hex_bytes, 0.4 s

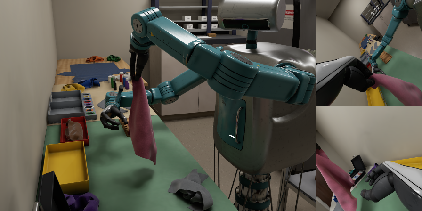R -146 431 1120, 68 20 -70, -72 0 -69, 24, tips 15 27 124, 21 66 125, 4 67 125. L -71 221 993, -14 98 10, 27 14 -95, 0, tips 15 -43 122, 21 -53 124, 5 -52 124. Base. Camera 589, 0 31 95, 100 0 0

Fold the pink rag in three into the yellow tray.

800800800800800800BDE800800800800800800800800800800800800800800800FFC800800800800800800800800800800800800
